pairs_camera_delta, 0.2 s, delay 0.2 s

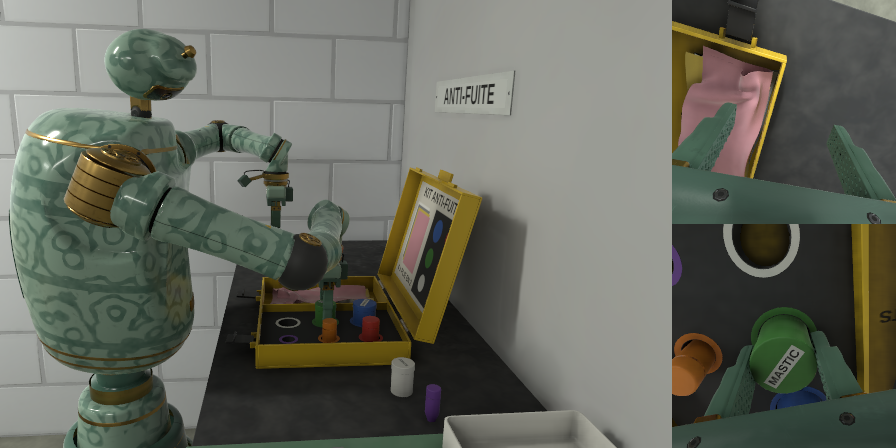R -23 196 1161, -3 98 21, -14 -22 97, 47. L -162 14 1373, -3 98 22, -16 -22 96, 80. Base. Camera 1328, 2 -97 -22

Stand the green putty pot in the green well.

R: position x=+0 y=+7 z=+2 rotation rx=+0.0 ry=+0.0 rz=-0.1 grip=-5 | L: position x=+0 y=+0 z=+0 | base forward=+0 left=+0 turn_left=+0.0
